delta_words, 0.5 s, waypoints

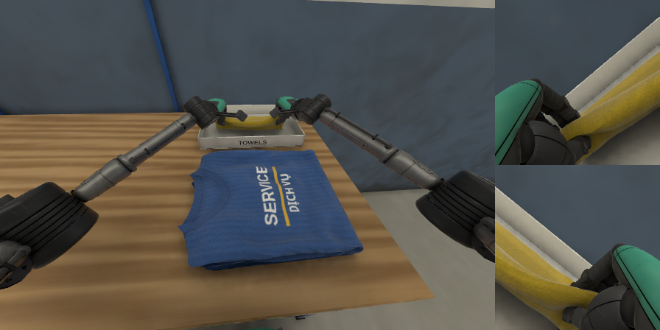R 125 315 592, -12 89 45, -21 -46 86, 2, tips 15 35 125, 22 53 126, 1 51 126, -12 42 119, -28 49 109. L -84 318 568, 3 89 46, -7 46 -88, 5, tips 17 -42 122, 18 -62 125, 5 -61 125, -13 -56 122, -28 -57 109. Base. Head -6 28. Camera 375, 2 69 72, 100 -3 0

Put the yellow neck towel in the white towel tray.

R right 2 down 22 near 15 tipnear 4 tipright 1 close 2t506545475i496471485m504487493r500500500l500500500 L right 1 down 22 near 15 tipnear 4 close 5t503467481i501524490m500512494r500501499l500501500 B500500500 E500501
